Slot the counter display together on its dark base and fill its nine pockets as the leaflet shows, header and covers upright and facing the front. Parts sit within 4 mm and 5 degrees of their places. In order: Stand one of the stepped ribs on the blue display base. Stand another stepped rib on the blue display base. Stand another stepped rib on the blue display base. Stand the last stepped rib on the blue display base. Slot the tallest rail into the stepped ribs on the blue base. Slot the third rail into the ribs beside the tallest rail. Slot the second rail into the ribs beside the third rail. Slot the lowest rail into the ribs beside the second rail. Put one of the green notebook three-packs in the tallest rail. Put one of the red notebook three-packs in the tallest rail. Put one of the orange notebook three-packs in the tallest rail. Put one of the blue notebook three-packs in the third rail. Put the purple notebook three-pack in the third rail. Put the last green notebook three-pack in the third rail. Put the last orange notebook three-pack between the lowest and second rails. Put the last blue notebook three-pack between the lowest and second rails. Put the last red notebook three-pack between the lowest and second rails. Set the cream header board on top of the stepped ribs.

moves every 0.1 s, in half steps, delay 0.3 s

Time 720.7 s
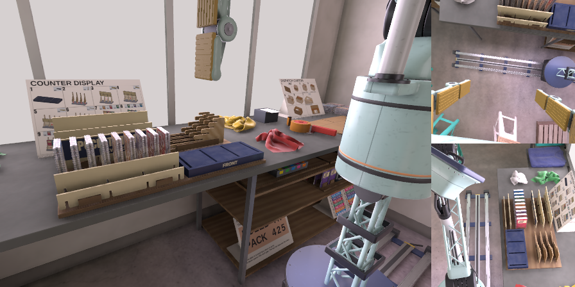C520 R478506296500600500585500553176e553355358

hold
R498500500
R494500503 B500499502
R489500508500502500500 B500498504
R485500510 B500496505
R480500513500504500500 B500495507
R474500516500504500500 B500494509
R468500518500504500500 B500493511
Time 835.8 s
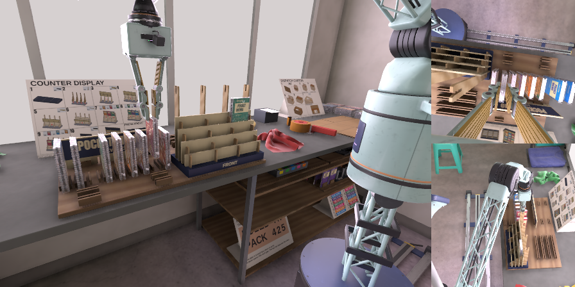C520 R451537422500600500416500446015e540375432

R524444469500538500500
R528450470500540500500
R535456473500538498500
R535460475500538498500
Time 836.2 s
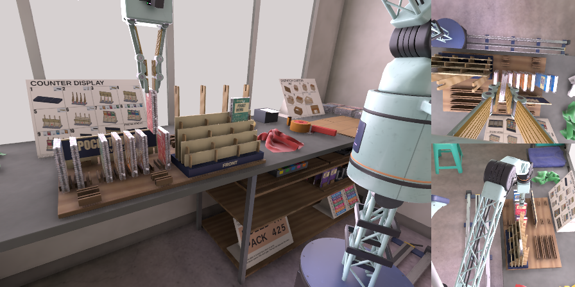C520 R453518419499600500410499456015e549365431

R538466479500540498500
R540468485500540500500
R543474490500540498500
R548478494500540498500
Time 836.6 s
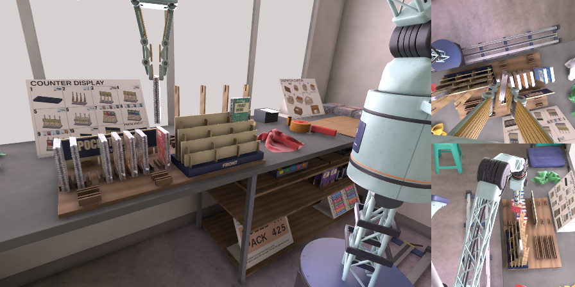C520 R460508413498600501401499483015e557357428

R551482501500538498500
R551486507500538498500
R552490515498540498500
R553494521500540498500
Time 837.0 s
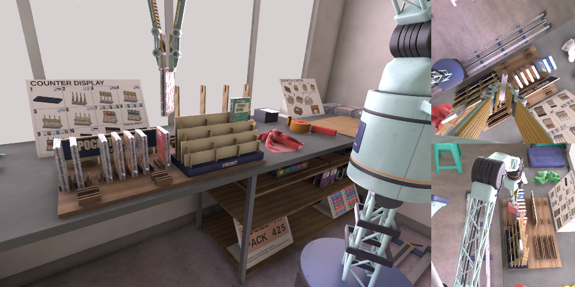C520 R469503411498600501401498513015e565350427

R556500529500538498500
R557504535500538498500
R560508544500540498500
R561510552500540498500
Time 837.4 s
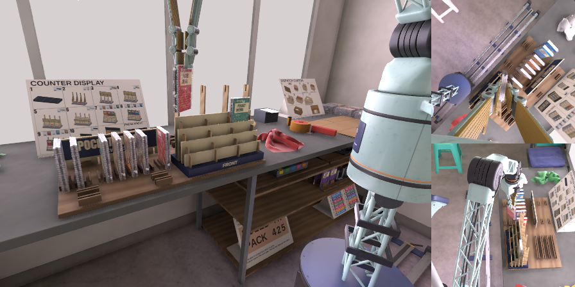C520 R480501414498600501409497540015e573344429

R563516562502538498500
R562520570502538498500
R558524575502536498500
R551526576502532498500
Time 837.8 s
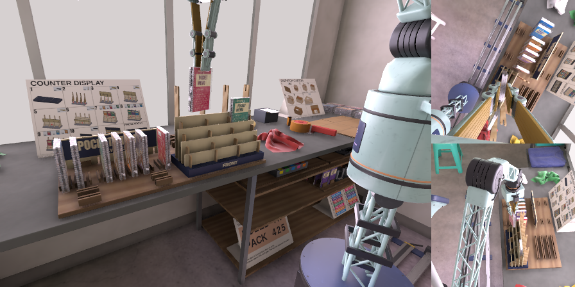C520 R492502422497600501424497565015e581338434

R530526559502520498500
R511522535
R500514514
hold
